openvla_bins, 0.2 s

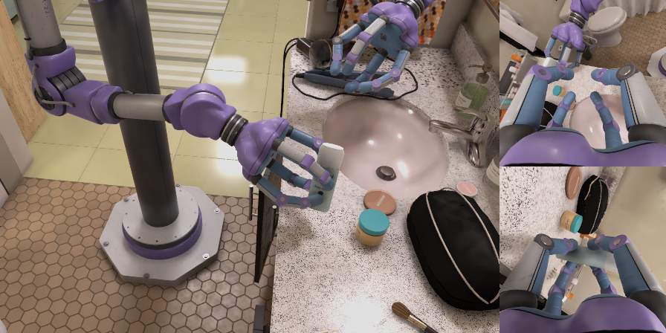R 135 36 782, 84 54 -9, 6 -27 -96, 33, tips 0 -27 178, 26 0 178, 0 26 178, -27 0 178. L 213 -189 879, -64 76 -6, -71 -57 41, 51, tips 0 36 179, 36 0 179, 0 -35 178, -36 0 179. Camera 674, 2 -72 -70

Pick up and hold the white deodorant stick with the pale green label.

129 110 145 119 103 117 24 128 128 128 128 128 128 128 128 128 128 128 128 128 128 128 128 128 128 68 128 128 128 128 128 128 128 128 128 128 128 128
